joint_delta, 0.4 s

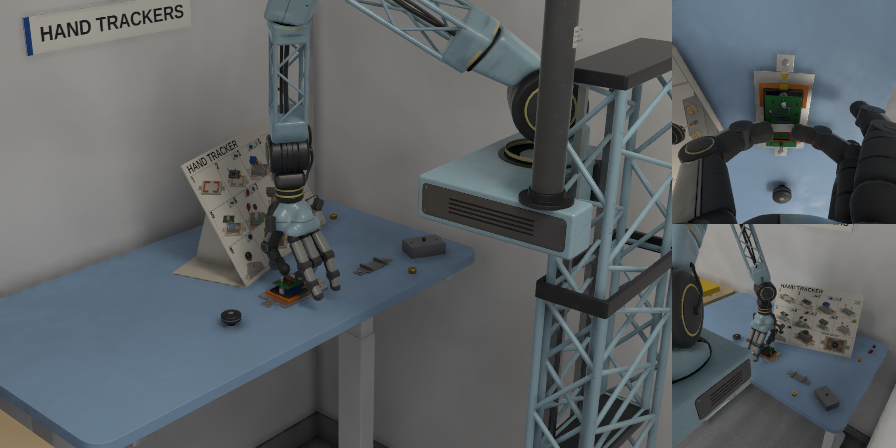R joints -35 53 -20 121 62 19 144, 549 153 893, -3 0 -100, -100 4 3, 22, tips 0 -26 159, 30 95 176, 0 19 161, -30 102 174. Torso joints 693. Base. Camera -758 1565 1791, 60 -71 -38, -77 -64 0

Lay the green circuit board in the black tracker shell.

R507507509497507493493485t500506497i500500500m500491496r500506496
